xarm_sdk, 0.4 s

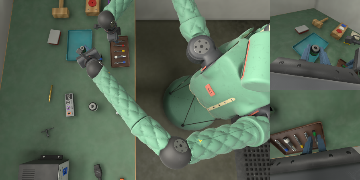R 357 -624 32, -12 9 -99, -59 -81 -1, 18. L 559 -646 131, -7 -87 -49, -100 8 0, 29. Camera 603 -139 1079, -13 -16 -98, -79 61 1
right.set_servo_cartesian([357.1, -623.7, 32.4, -179.7, 8.9, -35.8])
right.set_gripper_position(137)
left.set_servo_cartesian([558.5, -645.9, 131.2, 179.9, -60.4, -94.7])
left.set_gripper_position(228)

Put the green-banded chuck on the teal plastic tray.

right.set_servo_cartesian([363.3, -628.6, 97.7, -179.8, -2.1, -35.9])
left.set_servo_cartesian([558.6, -645.7, 131.5, 179.9, -60.4, -94.7])
left.set_gripper_position(0)
